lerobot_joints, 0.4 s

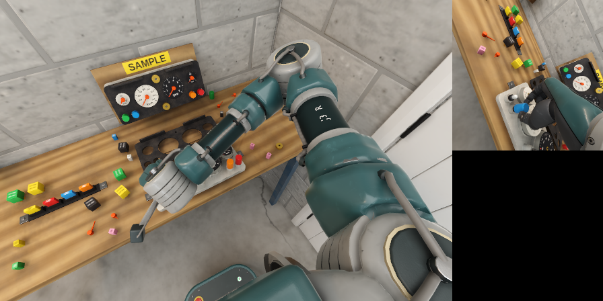R joints 87 27 -113 132 31 -79 79, 400 20 71, 13 -21 -97, 83 56 -1, 8, tips 17 29 124, 16 61 126, 7 45 63, -10 43 56, -22 42 50. Torso joints 736. Base. Camera 118 -33 596, 52 -24 -82, -43 -90 0
{"j1.pos": 86.8, "j2.pos": 27.1, "j3.pos": -113.2, "j4.pos": 131.7, "j5.pos": 31.4, "j6.pos": -79.3, "j7.pos": 78.7, "grip.pos": 9, "thumb_x.pos": 16.8, "thumb_y.pos": 29.4, "thumb_z.pos": 124.4, "index_x.pos": 15.9, "index_y.pos": 60.8, "index_z.pos": 125.7, "middle_x.pos": 6.8, "middle_y.pos": 44.9, "middle_z.pos": 62.7, "ring_x.pos": -10.2, "ring_y.pos": 43.1, "ring_z.pos": 55.9, "little_x.pos": -22.0, "little_y.pos": 42.1, "little_z.pos": 50.5, "t1.pos": 735.8, "forward.pos": 0.0, "left.pos": 0.0, "turn_left.pos": 0.0}

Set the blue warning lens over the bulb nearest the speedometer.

{"j1.pos": 86.3, "j2.pos": 27.2, "j3.pos": -113.5, "j4.pos": 131.5, "j5.pos": 30.6, "j6.pos": -79.0, "j7.pos": 78.7, "grip.pos": 0, "thumb_x.pos": 16.8, "thumb_y.pos": 41.4, "thumb_z.pos": 121.4, "index_x.pos": 16.8, "index_y.pos": 50.3, "index_z.pos": 122.2, "middle_x.pos": 6.8, "middle_y.pos": 44.9, "middle_z.pos": 63.0, "ring_x.pos": -10.3, "ring_y.pos": 43.3, "ring_z.pos": 55.9, "little_x.pos": -21.6, "little_y.pos": 42.1, "little_z.pos": 50.3, "t1.pos": 735.8, "forward.pos": 0.0, "left.pos": 0.0, "turn_left.pos": 0.0}
